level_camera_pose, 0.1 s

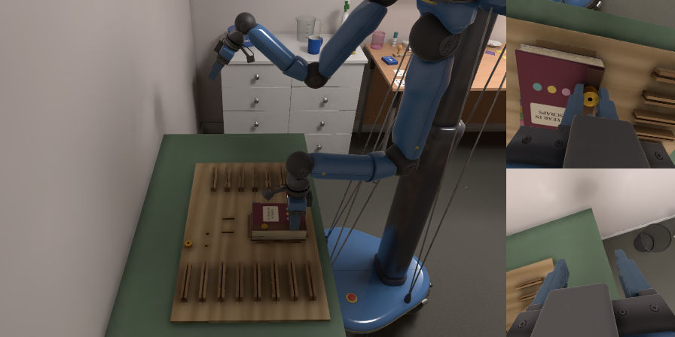R -148 658 1436, -54 84 6, 12 0 99, 70. L 126 889 862, 0 100 0, 2 0 -100, 22. Base. Camera 973, 0 62 79, 100 0 0
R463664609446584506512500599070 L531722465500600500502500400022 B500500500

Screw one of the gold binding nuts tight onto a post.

R463665609 L531723465500600500480500402000
